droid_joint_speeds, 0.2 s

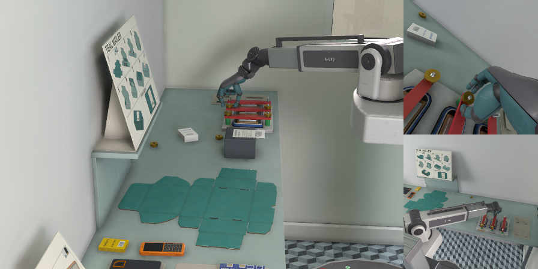R joints 42 78 148 30 -53 -55, 619 -393 68, 0 0 -100, 100 1 0, 35, tips 15 23 122, 24 73 123, 6 73 123, -9 32 78, -18 32 70. Torso joints 697. Base. Camera 250 2149 941, 17 -91 -37, -98 -19 0

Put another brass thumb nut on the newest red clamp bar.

[0.00, 0.00, 0.002, 0.00, 0.00, 0.00, 0.72, -0.001, 0.013, 0.000, 0.000, -0.012, 0.000, 0.000, -0.014, 0.000, 0.000, 0.000, 0.000, 0.000, 0.000, 0.000, 0.000, 0.000, 0.000, 0.00]
